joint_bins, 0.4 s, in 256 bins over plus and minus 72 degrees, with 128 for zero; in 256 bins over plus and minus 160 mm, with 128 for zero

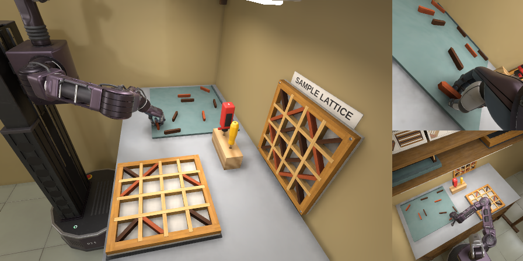R joints 90 37 -116 126 34 -71 99, 445 -62 25, 0 0 -100, 99 12 0, 14, tips 13 26 105, 20 53 105, 5 52 106, -8 34 55, -18 32 50. Torso joints 636. Base. Camera 440 -889 614, 19 77 -61, 98 -21 5

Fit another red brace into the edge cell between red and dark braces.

128 128 128 128 128 128 128 0 128 130 128 127 125 128 128 127 127 128 128 128 128 128 128 128 128 128 128
